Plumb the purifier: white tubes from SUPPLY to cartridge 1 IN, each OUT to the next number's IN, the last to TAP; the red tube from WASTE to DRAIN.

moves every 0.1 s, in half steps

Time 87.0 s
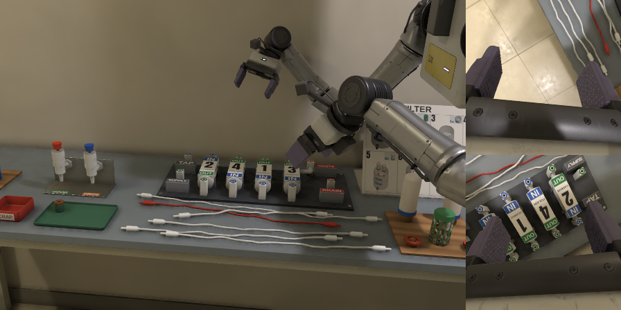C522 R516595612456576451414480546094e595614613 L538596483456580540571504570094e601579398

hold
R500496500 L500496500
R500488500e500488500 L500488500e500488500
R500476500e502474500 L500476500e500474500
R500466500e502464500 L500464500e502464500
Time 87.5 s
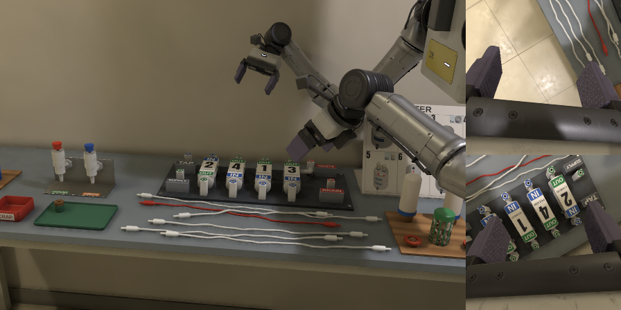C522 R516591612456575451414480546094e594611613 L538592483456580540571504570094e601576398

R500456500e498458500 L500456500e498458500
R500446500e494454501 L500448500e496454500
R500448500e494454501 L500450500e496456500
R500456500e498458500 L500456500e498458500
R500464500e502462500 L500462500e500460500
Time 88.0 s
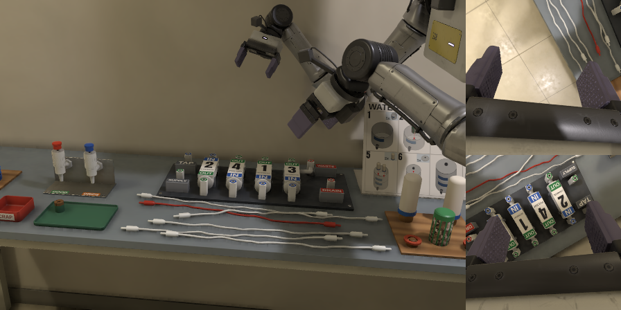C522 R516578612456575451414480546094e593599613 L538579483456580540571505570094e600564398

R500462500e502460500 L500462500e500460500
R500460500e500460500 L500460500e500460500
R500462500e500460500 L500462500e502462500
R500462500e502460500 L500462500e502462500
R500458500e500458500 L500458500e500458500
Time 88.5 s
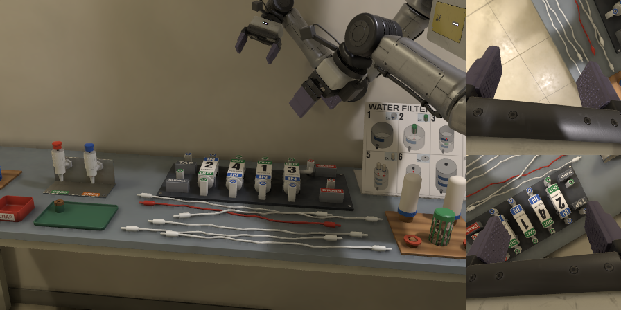C522 R516567612456576451414480546094e594588613 L538568483456580540571504570094e600553398

R500458500e500458500 L500458500e500458500
R500458500e500460500 L500460500e500458500
R500460500e500460500 L500460500e500460500
R500462500e500460500 L500460500e500460500
R500462500e502460500 L500460500e500460500
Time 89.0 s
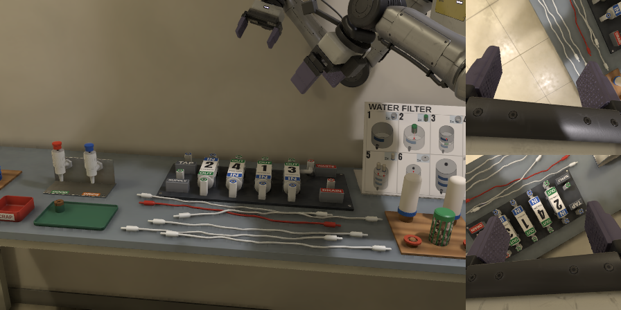C522 R516556612456576451414480546094e594577613 L538557483456580540571504570094e600542398

R500466500e504462500 L500466500e502462500
R500474500e508466499 L500476500e506466501
R500488500 L500488500e504480500
hold
hold
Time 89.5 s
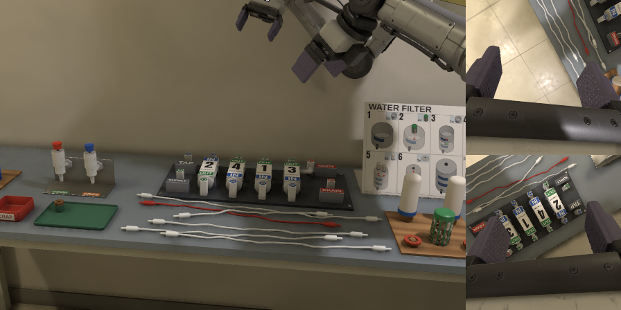C522 R516552612456576451414480546094e595570613 L538552483456580540571504570094e601535398

R500496500
hold
R500498500500500500460 L500500500500500500460
R510514495500494504460e521508512 L496514504506502497460
R525538486501484508460e555520531 L493540513516504495460
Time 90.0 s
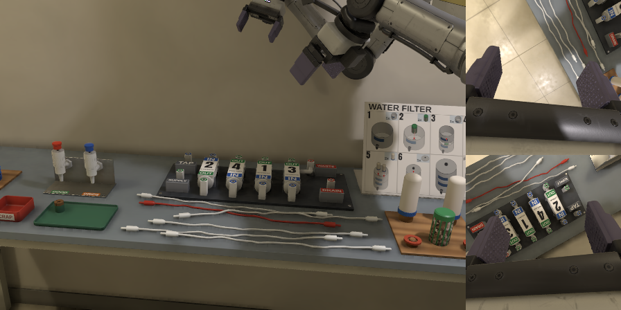C522 R517554611456575450413478543090e596571614 L537554484457579543572501569094e602535398

R542558478503478512500e582524549 L496562520523506492500
R552566473503474514460e595522554 L498574522527508492460
R558568469503470514460e591522530 L502578522532506493460
R559568463503468514460e581524503 L508578521534502495460
R561564457505470514500e576522492 L518574519532498497464
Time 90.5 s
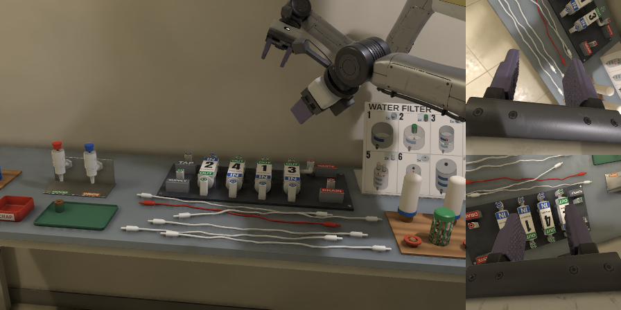C522 R532572602462571441408465518045e619577623 L538575490464566566574478563051e610544401

R562562455505470512500 L524572518532494499500
R564558452505468510500 L531570515532490501500
R564554448507468509500 L537564513530488501500
R563550442507468507500 L543558510528484504500
R563550438506468505500 L547554508526480504500
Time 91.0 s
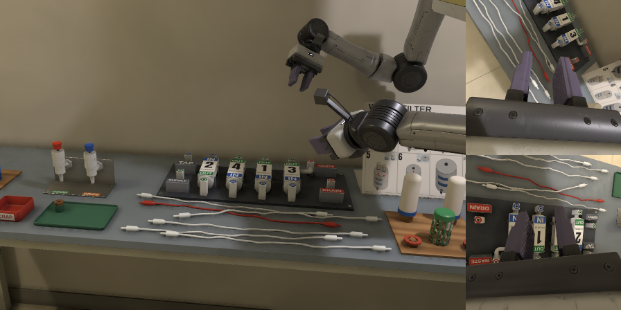C522 R550587588474572436411457488028e638581621 L548593494454544577568461562028e625551404

R563546438506468505500 L552546504522478502500
R563540438506470505500 L554540497520476502500e523484488
R563536438508468503500 L560536493518474502500e523482488
R563534434508468503500 L559530489512470501500e552500504
R565534436506468501500 L572526494514468501500e586512519
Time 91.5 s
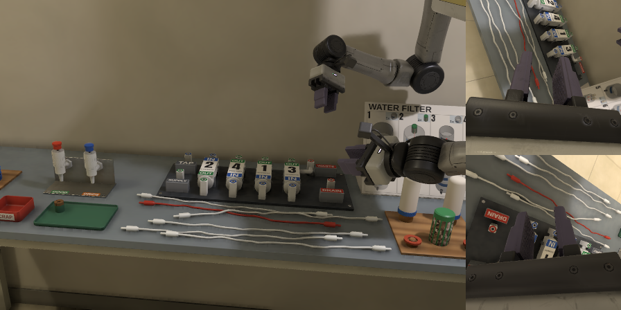C522 R567598571490576436421455459028e649581619 L564603493435531570552451570028e636550404

R571532436506468501500 L576526492510466497500e597512528
R563526440506470501500 L563516491506470496500
R554520447506472501500 L555512491504474496500
R541514462504478500500 L544508494502480496500
R528508476502486500500 L528504498500486496500
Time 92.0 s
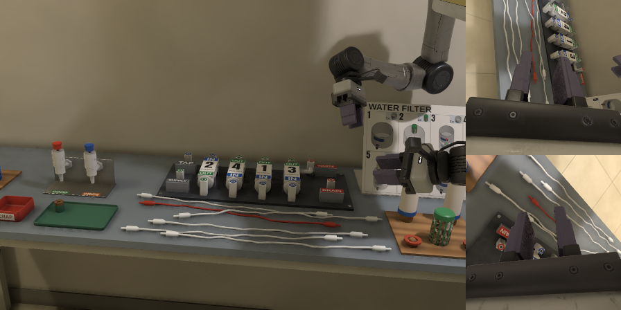C522 R583604557505579439434457439028e654581617 L580607491421531553532447578028e658551411

R515504489502494500500 L514500499500492498500
hold
hold
hold
hold
B501500498
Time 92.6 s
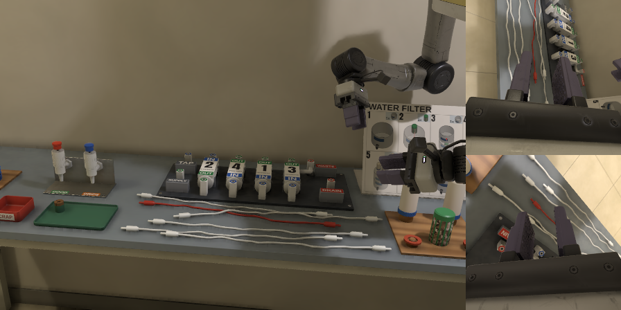C522 R584605556506579440435457437028e655581617 L581607491420531551530446579028e661551412

B503500493
B506500487
B509500480
B512500473
B515501466
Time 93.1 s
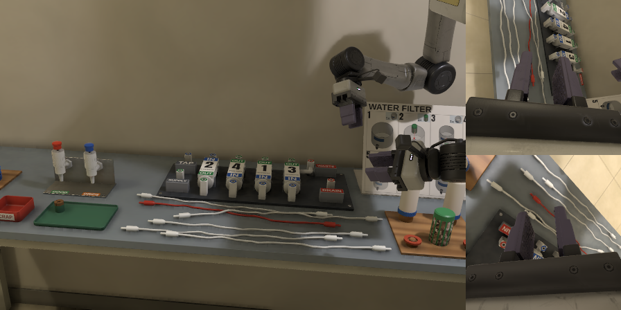C522 R582605560502579439431457441028e656581617 L575607496423531556535446577028e650551412

B519501460
B522501455
B525503450
B528505444
B531506439
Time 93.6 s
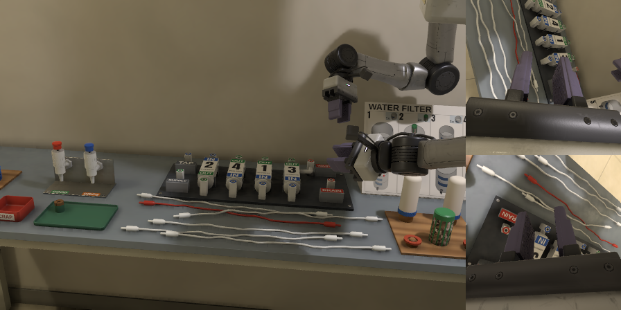C522 R575605572491579440422457455028e658581614 L556607510435531569548446570028e616551414

B534508435
R498500501 B537511431
B539514427
B541517424
B542520422
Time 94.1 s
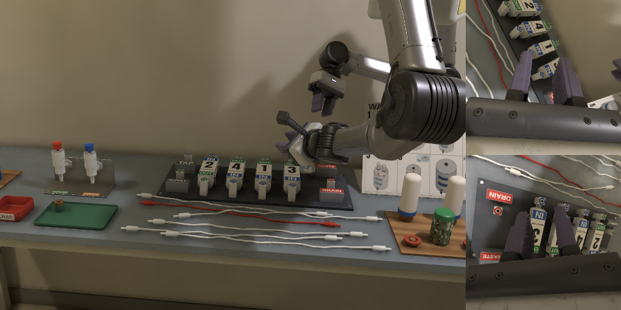C522 R565605587475579444413457477028e657581606 L530607532455531584565446554028e562551424

B542523420
B541527418
B540530417
B539532416
B537535416
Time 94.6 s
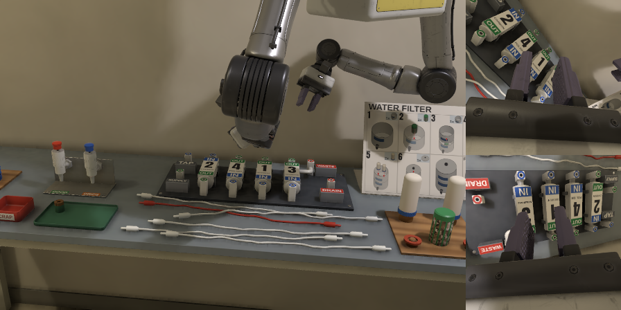C522 R555604601459579455410457506028e648581590 L505607560484531594578446531028e502551447

B534537417
B531538419
B527538421
B523537423
B520537426
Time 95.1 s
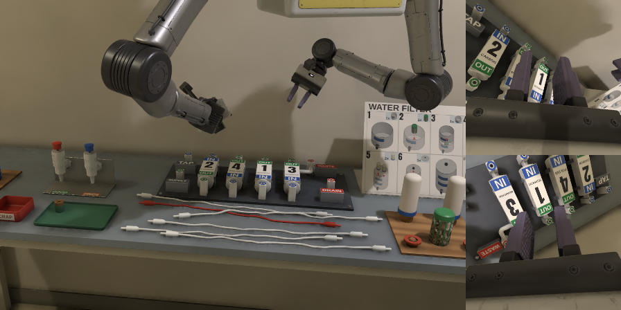C522 R548604609447579469416457533028e634581570 L488607585513531594584446506028e450551478

B517536429
B513534433
B510531437
B508528442
B506525447
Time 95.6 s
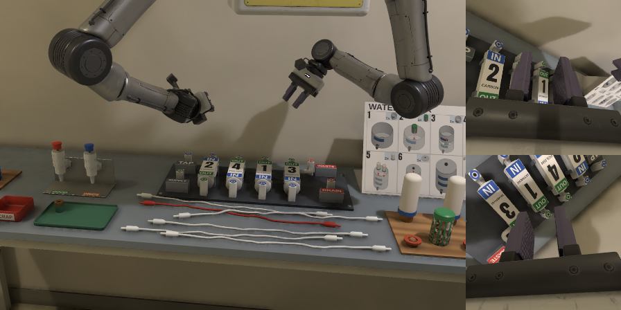C522 R546605610441579484427457553028e618581551 L481607602536531588583446485028e418551508

B504523452
B503520458
B502516464
B501513470
B501510477
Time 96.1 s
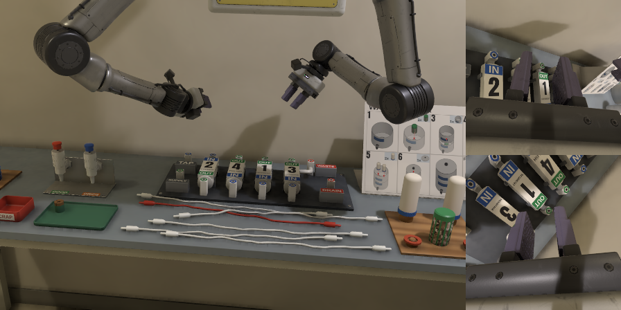C522 R545605609440579493436457563028e607581539 L480607611550531581580446472028e403551528

B500507483
B499504490
hold
hold
R502500500
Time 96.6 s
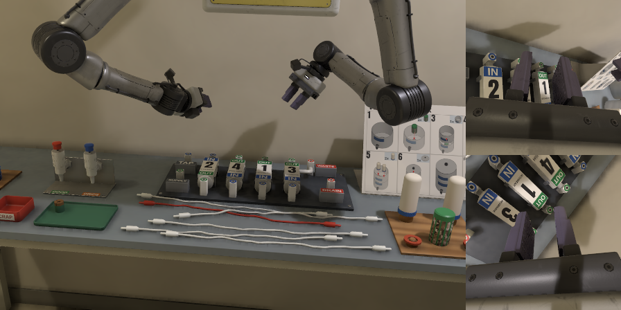C522 R545605608439579495438457566028e605581536 L480607612552531579579446469028e400551532

R506506483504498498500 L498496496500496498500
R515512464507494493500 L495492490497490494500
R527520441513488489500 L491490485497482490500
R537526424519484484500 L486490483497474488500
R539528420520480482500 L482494482495468486500
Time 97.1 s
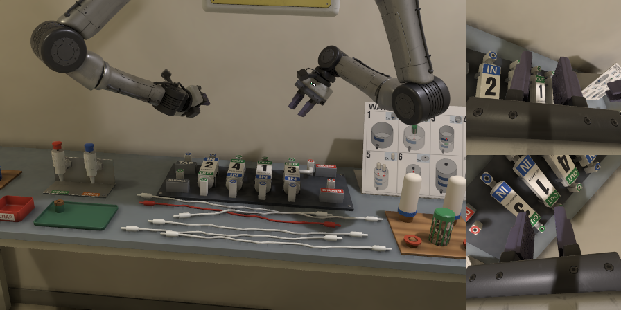C522 R551609597446584498430456556028e613576525 L478605610544530585578441480028e402550527

R537524424520478480500 L478498484495466488500
R534522436518476480500 L477502490495468490500
R533524447516474480500 L475508490495468492500
R532524455514474481500 L473516491493468495500
R530524459512474479500 L473520491493468495500
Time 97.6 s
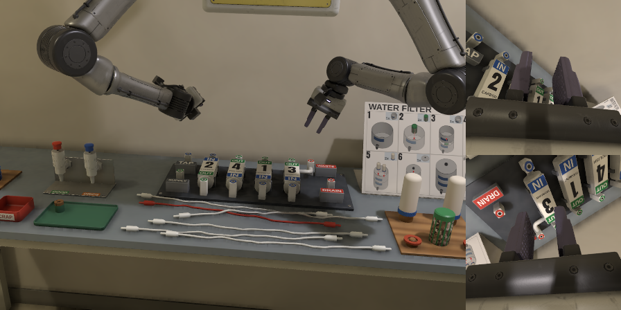C522 R560615580463593503412463530028e625565512 L472606606518532593574434508028e411550516

R527526465512472479500 L473522489494470497500
R527528471510472479500 L473526489494470499500
R526528473508474479500 L475528488494470499500
R524528478508474479500 L475530488494470499500
R522530480506472479500 L475532486494470501500
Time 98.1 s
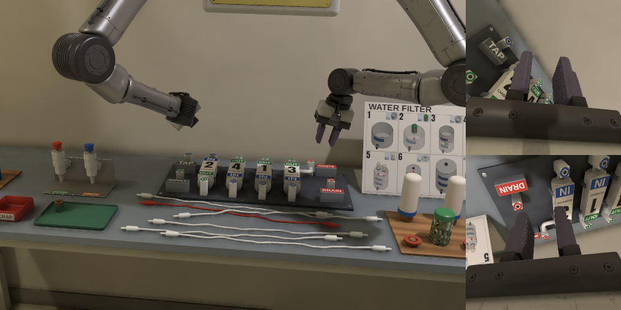C522 R568623572481598505402480503028e631560510 L464614603492537593567433532028e422553508

R522532482504472478500 L474536484492470501500
R523532484504472478500 L476538482492470501500
R519532488502470478500 L478538480492470503500
R517534490500470478500 L482538480490470503500
R517534492500472478500 L482538480490470503500
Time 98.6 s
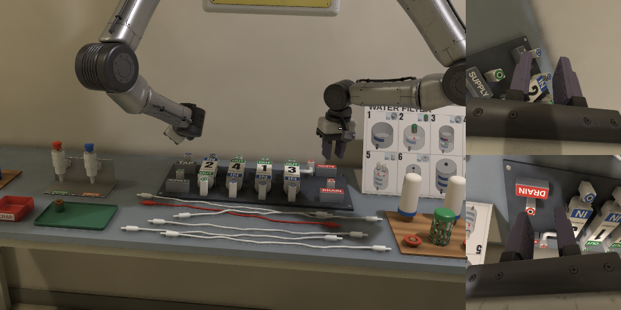C522 R573632568500600505403502475028e631561513 L458624598466543584555437555028e435557504

R523532486496474478500 L484538477490472503500
R530528479494476476500 L486538475488474503500
R534526477492476477500 L488536475488476503500
R534526479490476475500 L491534473488476503500
R534528479488474475500 L493534471488476503500
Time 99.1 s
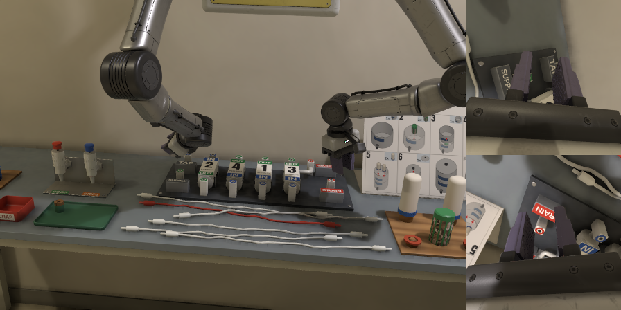C522 R582640563522598502415520452028e631563516 L454634591446550568541445573028e448560504

R532528479488474477500 L495534470488478505500
R530526481486476477500 L497534470488478505500
R527524483486478477500 L499534470488478503500
R525524484486478477500 L501532470486478503500
R525524484484478477500 L505532465486478503500
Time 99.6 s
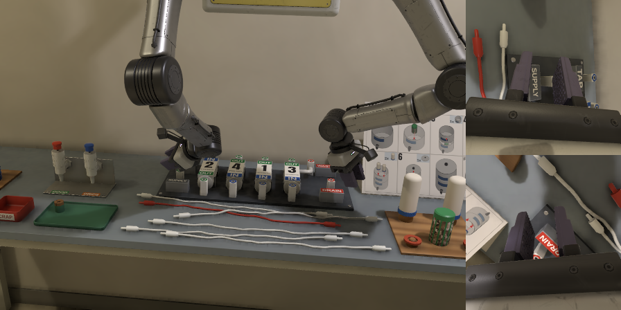C522 R590647558543590498434529431028e630565520 L454644582432554549526456586028e459564505

R523524486482478478500 L509532465486478505500
R519522488482478478500 L511530467484478506500
R517522488482478480500 L515528466484478504500
R515520489480478480500 L517528464484478504500
R513520491478478480500 L521528464484478504500e526514522
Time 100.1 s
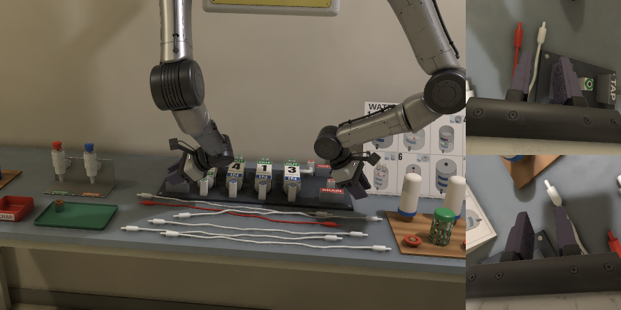C522 R595654554561579494457527414028e625570525 L457652573421556525509469595028e471567509

R511520493478478480500 L525526463482480504500e512516525
R507518493478480480500 L526524461480480504500e510516525
R506516495478480482500 L530522459480480502500e512516525
R506514495478480482500 L536520458480482502500e509516527
R504514498476480482500 L538516460480482504500e505516530
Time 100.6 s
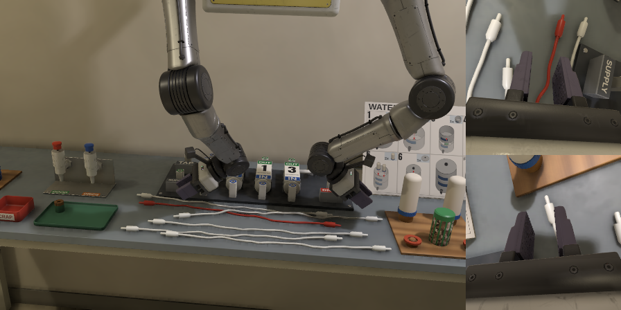C522 R598658552576564493480514403028e618575530 L466658562417556500491487599028e474571516

R500512498478482484500 L535512463480484504500e507516527
R498508500483486486500 L531510469482488502500e508512521
R500504500487490489500 L524506478488492499500e507506515
R500502500491496495500 L513502487494494501500
L506502495
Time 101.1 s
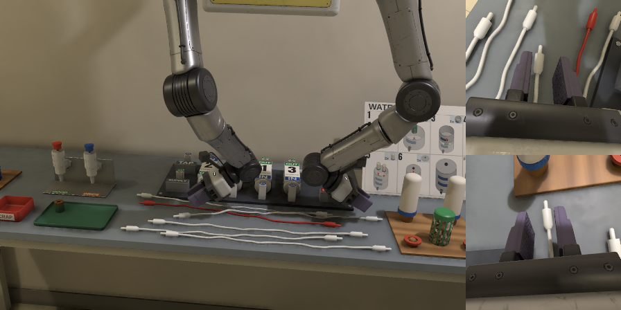C522 R598660552584554493492500400028e613578534 L473660554417554484481500598028e476574521

R498500500500500500500
L500500500
hold
R500502500
R504510500500498500500 L496508500
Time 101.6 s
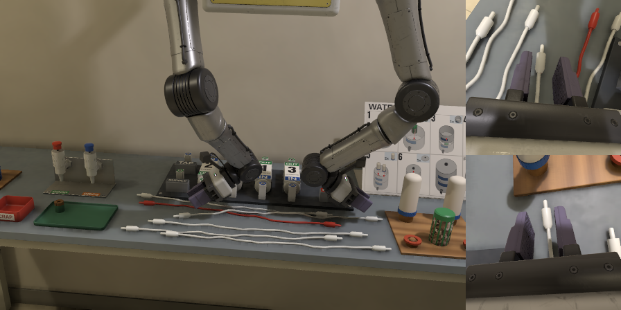C522 R598661552584554494492500400028e612578534 L473661554417554484481500598028e476574522

R510518499 L488518499498500498500
R516528496 L482528498
R518534496 L480532496
R518530498 L482530496
R514522499 L486524497
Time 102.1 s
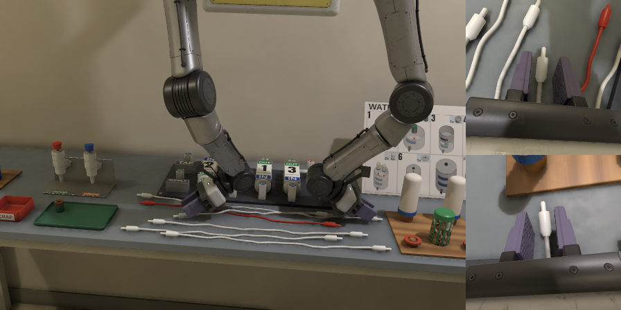C522 R602669552584553494493500400028e610579536 L468668553417554484481501598028e475576526

R510514499 L490516499
R506510499 L494508499
hold
L500502500
R500502500500500500472 L500500500500500500472
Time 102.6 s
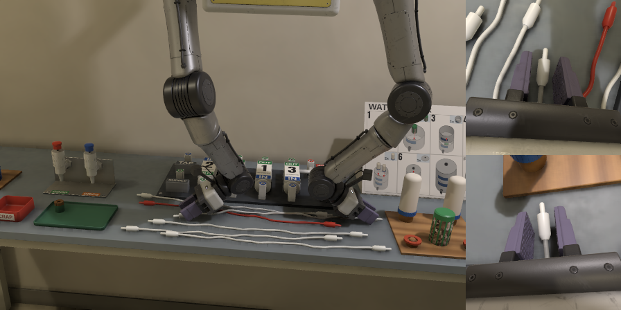C522 R603670552584553494493500400028e609580536 L467670553418554483481501598028e475577528

L500500500
hold
hold
R500502500500500502500
hold
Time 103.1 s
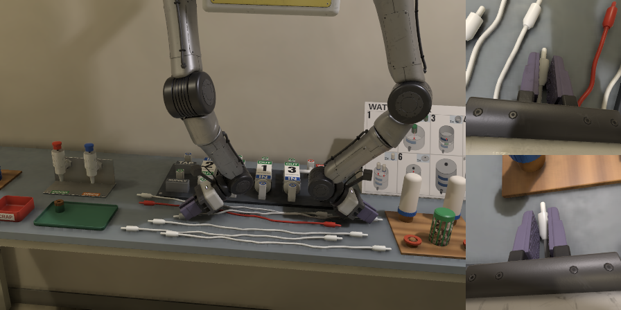C522 R603670551584554494493500400013e609580536 L467670553418554483481501598013e475577528

hold
hold
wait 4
L498500504
hold
hold
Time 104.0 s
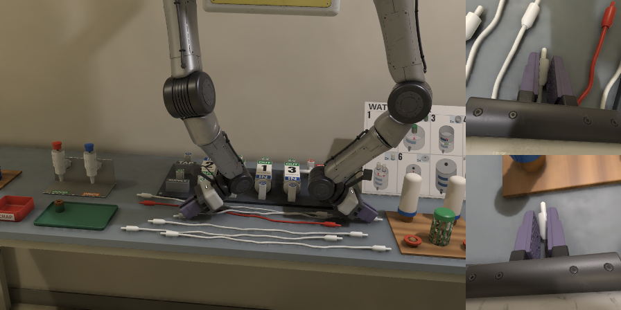C522 R603670552584554494493500400012e609580536 L467670554418554483481501598013e475577528

hold
R498484502501500506500 L504482502501500494500
R492464503501500514500 L504464504503500488500
R484444506502502524500 L497448506504500478500
R475434514503502532500e571466485 L486438517505500469500
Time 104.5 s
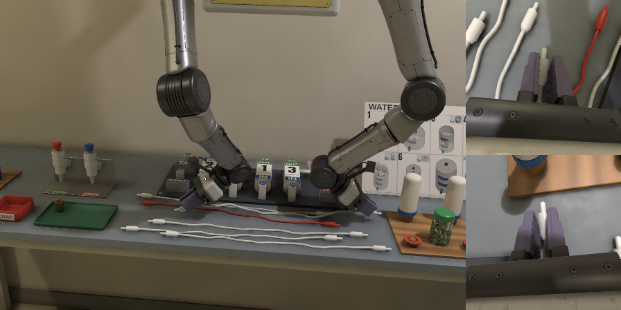C522 R601663552578562494492500400012e618576533 L468663554423562484481501598013e471573519

R466434523503504536500e566468492 L471438529507500465500
R462442526503506536500 L463446536509498463500
R460448528503506536500 L458452540509498463500
R458450528506506538500 L458454542507498463500
R457452530506506538500 L460458546507498463500
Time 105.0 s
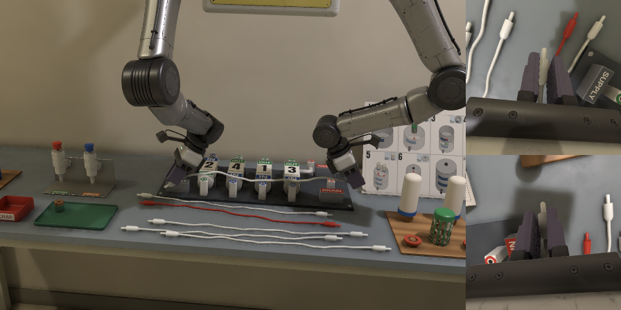C522 R591647559552585494488500401012e632568531 L458648564450586489479501598013e454564506

R455456528506504538500 L462460548509496463500
R451458529506504538500 L463462552509496465500
R446458527506506538500 L467462555509496465500
R440462528507506535500 L475464559509496463500
R436466526507504535500 L481468558509494463500
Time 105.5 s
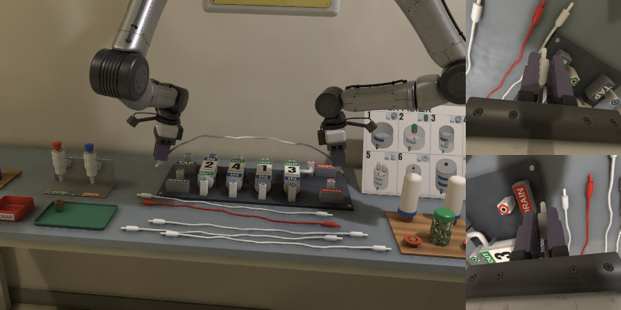C522 R576635567519598497483500402012e636565531 L449637578482598496476500597013e438561507

R432472525508504537500 L490474559509494463500
R428478523508504537500 L500480558511494463500
R422488522508504537500 L507488554511494465500
R418498522510506537500 L512496545511494465500e488508521
R418510522510506537500 L522506538511494463500e498510518
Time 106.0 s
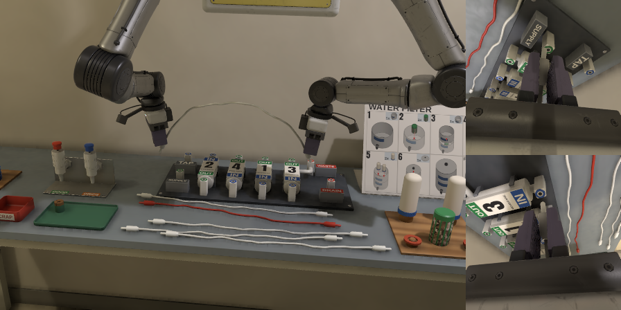C522 R555630573483599504478500402012e632567531 L448633594516599505471500596013e429562514

R414520520510506537500 L529516531511496463500
R410530523509506535500 L533526525511496465500
R412540521509506535500 L534532519511496467500
R425550517509506531500 L535540513511498471500
R443554513506504524500 L531544507508498477500
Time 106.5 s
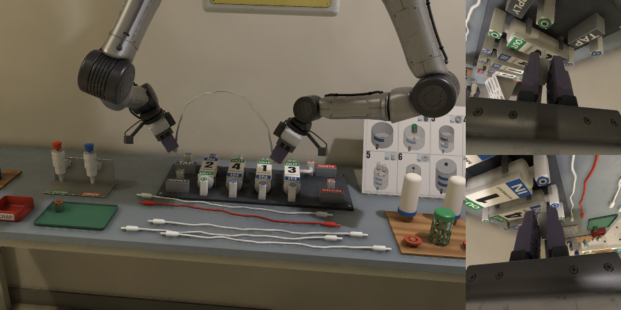C522 R532639578453587513473500404012e621574532 L457640600546587516468499595013e430565519

R469546509503502512500 L516538502505498487500
R490532503 L504528502502500496500e513512509
R500516498 L502516498
hold
L500500500
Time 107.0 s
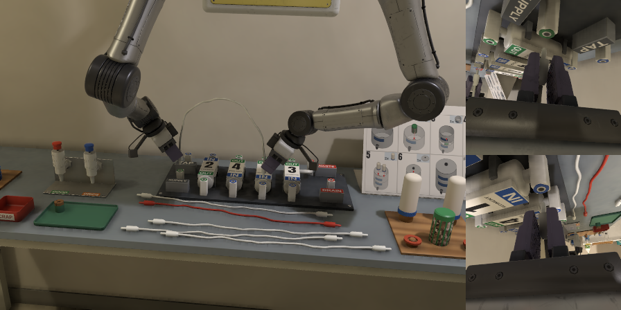C522 R528647579448584515472500404012e617577534 L459647601551584518467500594013e432568521

hold
hold
R500512500500502502500 L500512502500500498500
R498522500 L500522502500498496500
R498524500 L500524502
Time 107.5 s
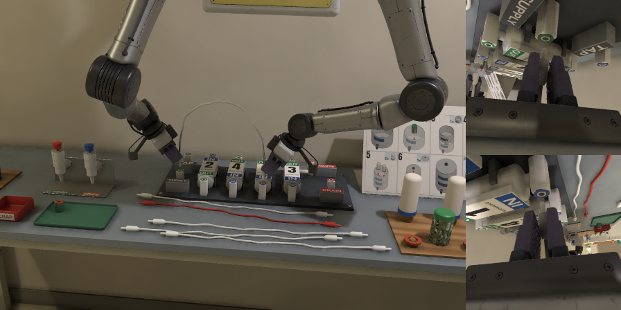C522 R528649579448584516471500404012e616577534 L459649601552583518467500594013e433569522

R500520500 L500520500
R502516500 L498518498
R502514500 L498516498498500502500
R502510500500500498500
hold
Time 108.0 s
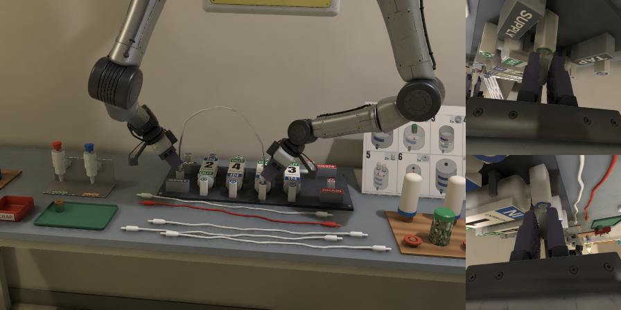C522 R528653579448584516471500404012e615577535 L459653601552583518466501594013e433570524

hold
R502514500 L498514500
R504522498500500496500 L498522498500500504500
R504528498499500492500 L496528498499500508500
R508532497497500490500 L494532499497500510500
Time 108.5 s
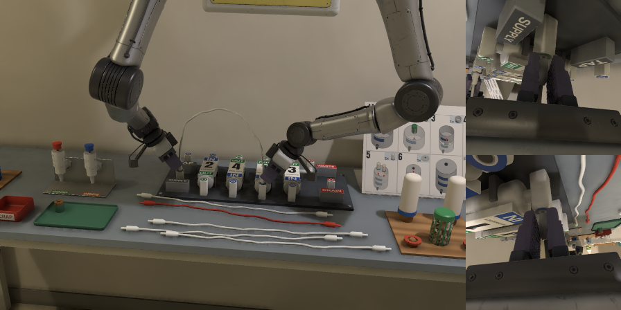C522 R527655579449584516471500404013e613578535 L459655601552584518467501594013e433570525

R510534497497500490500 L492536497497500510500
R510532497497500490500 L494536497497500512500
R510530497
hold
R510526497497500490500
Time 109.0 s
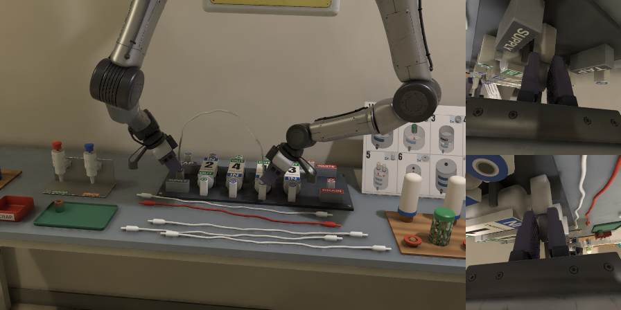C522 R528656579449585516471500404013e613578535 L459657601550585517467501595013e434571526

R510526497
R510524497 L496520498499498506500
R506518497497500494500 L498514498500498502500
R504512500500500500500 L500508500500498500500
R502506500500500502500 L502504500502498498500
R502500500500500502500 L504498502502500496500
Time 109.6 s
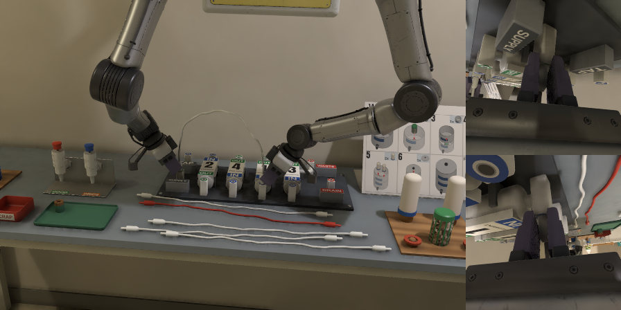C522 R528656579448584516471500404013e613578535 L459658601551584518467500594013e434571526

R502498500 L504496502
R502496500 L504494502
hold
hold
R502500500500500500500 L502500500500500500500
hold
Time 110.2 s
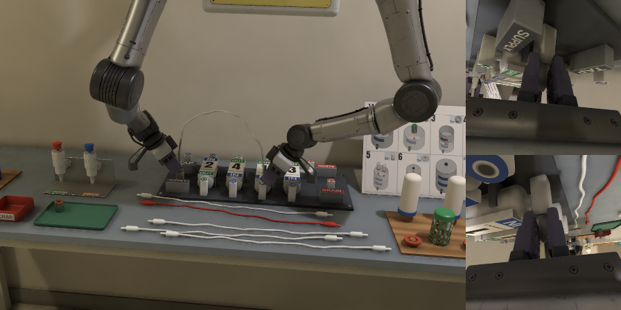C522 R528656579448584516471500404013e613578536 L459658601551584518467500594013e434571526

hold
hold
L502500500500500500500
hold
hold
hold
R500500500500500500515 L500500500500500500515
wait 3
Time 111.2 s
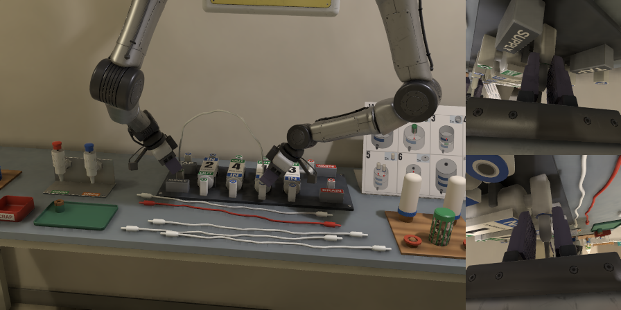C522 R527656579448584516471500404028e613578536 L459657601550585518467500594013e434571526

hold
hold
R504496500 L498496500500500498500
R512482497 L492480499502500496500
R521464492 L485464493
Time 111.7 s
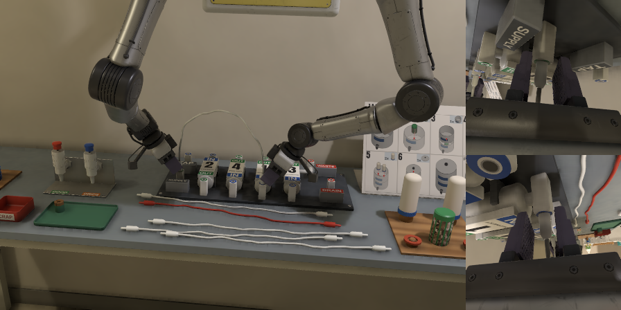C522 R529654579448584516471500404028e615577535 L458655601552584518467500594028e432570525

R538446482500500496500 L488454481498502502500
R551438471497498488500 L503450468495504511500
R551452461494496480500 L533456449494508519500e519474446
R544472456491496473500 L560460436492510525500e546478437
R540486452491496469500 L568462431491510531500e558480438
